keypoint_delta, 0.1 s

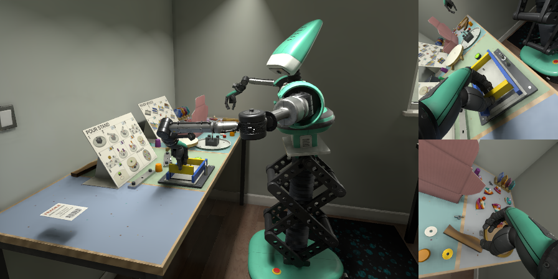R 155 373 2023, 0 100 0, -77 1 63, 22, tips 15 28 124, 24 65 126, 6 66 126, -10 40 66, -21 39 60. L -120 464 1139, -1 100 2, -33 2 -94, 6, tips 15 -36 125, 23 -58 125, 6 -57 126, -10 -43 56, -22 -42 51. Base. Camera 546, 0 29 96, 100 0 0

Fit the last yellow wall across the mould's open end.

R500500500503500497496500503t500500500i500500500m500500500r500500500l500500500 L500502499501500505497501493t501483494i499507498m500509496r500500500l501501501 B500500500
